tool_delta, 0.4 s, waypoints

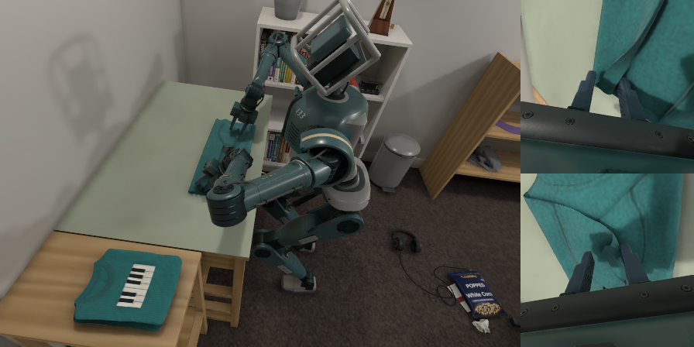R -34 787 1062, -31 95 4, 94 31 -12, 40. L -140 796 719, -67 74 8, 74 67 -9, 32. Base. Camera 826, 7 71 71, 100 -9 0

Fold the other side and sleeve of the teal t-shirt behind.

R500506494493500500500 L500503489493500500501 B500500500
